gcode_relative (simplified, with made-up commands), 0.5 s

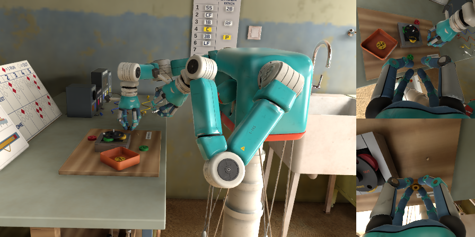R 494 -22 62, -1 0 -100, -87 -50 1, 18, tips 0 -15 123, 16 0 123, 0 16 123, -16 0 123. L 396 162 184, 52 -50 -69, 37 -59 71, 24, tips 0 24 121, 14 0 119, 0 -14 119, -14 0 119. Base. Camera 456 1114 431, -13 -95 -28, -99 12 5

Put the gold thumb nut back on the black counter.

T1 G91 G1 X0.5 Y0.0 Z9.3 A8.8 B4.2 C-3.9 S3.4
T2 G91 G1 X6.6 Y-5.0 Z1.7 A-6.7 B5.0 C-1.4 S34.4
T2 M100 (thumb) 0.0 1.5 3.0
T2 M100 (index) 10.7 0.0 5.3
T2 M100 (middle) 0.0 -10.7 5.3
T2 M100 (ring) -10.7 0.0 5.3
